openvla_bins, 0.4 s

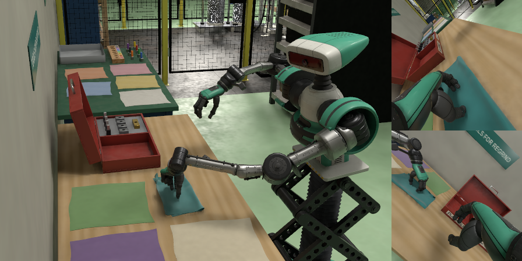R 40 -65 1983, -25 92 31, -87 -7 -48, 36, tips 15 21 124, 24 72 125, 6 73 125, -10 40 66, -21 39 60. L -75 229 1763, -2 91 42, 27 41 -87, 44, tips 15 -17 124, 24 -77 125, 6 -77 125, -10 -40 66, -22 -39 59. Base. Camera 951, 2 -91 -41

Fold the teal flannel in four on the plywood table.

128 128 128 128 128 128 95 128 128 128 128 128 128 128 128 128 128 128 128 128 128 128 128 131 129 128 128 128 118 128 128 129 128 128 128 128 128 128 128 128 128 128 128 128 128 128 128
